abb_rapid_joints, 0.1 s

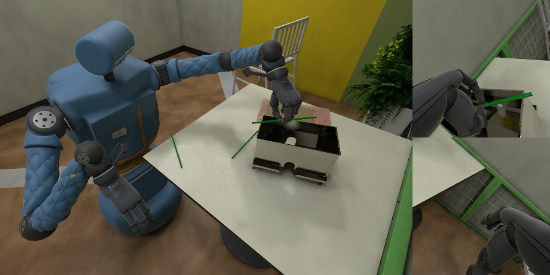R joints 68 36 -30 132 41 -116 51, 558 -207 39, 0 0 -100, 100 0 0, 96, tips 17 -13 122, 29 106 123, 6 107 125, -18 107 121. L joints 121 43 -74 73 85 -71 8, 756 267 198, 11 -5 -99, -91 39 -13, 0, tips 17 -37 107, 24 -53 109, 6 -44 65, -13 -42 58. Torso joints 107. Camera 946 -287 631, -51 53 -68, 74 67 -3
T_ROB_R: MoveAbsJ [67.7,35.7,-30.3,132.3,41.0,-116.0,50.8], vmax, fine, tool0;
T_ROB_R: g_MoveTo 96.0;
T_ROB_R: Set_thumb [16.8,-12.7,121.9];
T_ROB_R: Set_index [29.1,106.0,123.5];
T_ROB_R: Set_middle [5.6,107.0,124.6];
T_ROB_R: Set_ring [-18.0,106.8,121.1];
T_ROB_L: MoveAbsJ [121.1,43.0,-73.6,73.3,84.9,-71.3,8.2], vmax, fine, tool0;
T_ROB_L: g_MoveTo 0.0;
T_ROB_L: Set_thumb [16.9,-37.2,107.2];
T_ROB_L: Set_index [24.4,-52.5,109.4];
T_ROB_L: Set_middle [5.6,-44.1,64.9];
T_ROB_L: Set_ring [-13.5,-42.0,57.6];
Set_torso [106.7];

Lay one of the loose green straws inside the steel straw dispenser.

T_ROB_L: MoveAbsJ [119.4,39.8,-70.5,62.2,91.2,-71.1,-9.1], vmax, fine, tool0;
T_ROB_L: Set_thumb [17.5,-40.1,106.2];
T_ROB_L: Set_index [24.5,-49.0,107.4];
T_ROB_L: Set_middle [5.6,-44.1,64.8];
T_ROB_L: Set_ring [-13.3,-42.1,57.5];
